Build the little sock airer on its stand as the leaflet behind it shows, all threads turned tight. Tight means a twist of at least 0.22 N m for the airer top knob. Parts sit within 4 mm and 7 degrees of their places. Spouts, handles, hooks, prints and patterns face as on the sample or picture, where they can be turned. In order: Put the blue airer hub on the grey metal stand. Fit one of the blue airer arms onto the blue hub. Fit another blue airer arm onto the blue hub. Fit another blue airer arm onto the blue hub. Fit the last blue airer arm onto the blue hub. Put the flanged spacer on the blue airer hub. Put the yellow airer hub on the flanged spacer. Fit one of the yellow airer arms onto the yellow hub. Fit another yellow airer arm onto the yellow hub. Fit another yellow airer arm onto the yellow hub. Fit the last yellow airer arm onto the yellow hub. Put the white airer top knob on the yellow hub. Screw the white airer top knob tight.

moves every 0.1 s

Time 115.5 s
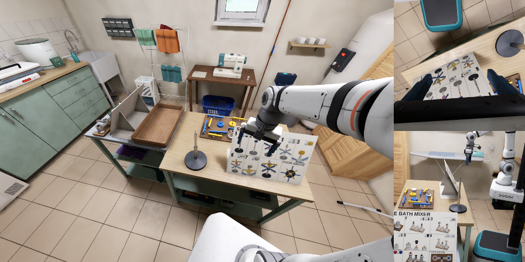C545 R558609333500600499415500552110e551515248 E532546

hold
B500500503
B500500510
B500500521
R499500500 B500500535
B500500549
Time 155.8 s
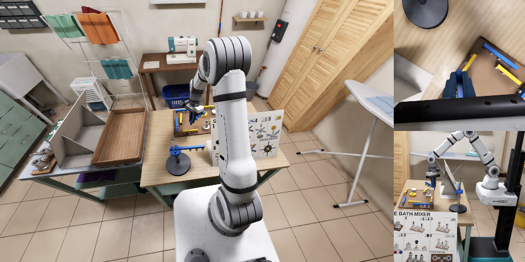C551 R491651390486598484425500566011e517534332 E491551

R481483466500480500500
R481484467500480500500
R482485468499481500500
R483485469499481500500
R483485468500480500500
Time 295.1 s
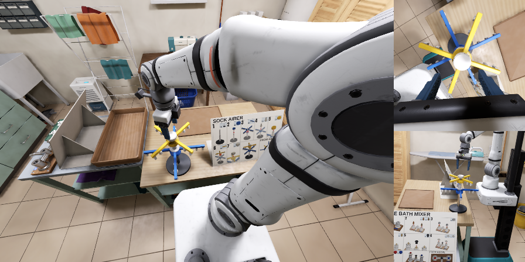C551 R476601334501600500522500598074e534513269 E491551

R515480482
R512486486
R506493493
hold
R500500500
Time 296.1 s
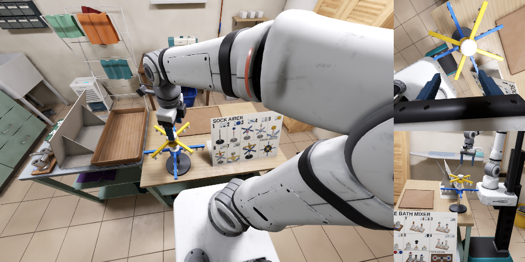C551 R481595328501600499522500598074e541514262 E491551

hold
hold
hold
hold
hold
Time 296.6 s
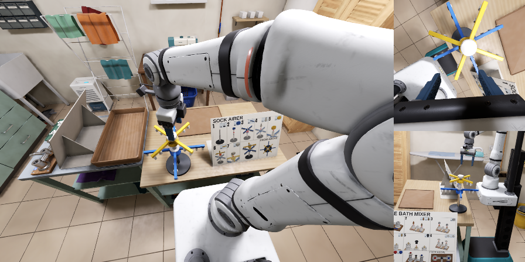C551 R481595328501600499522500598074e541514262 E491551

done
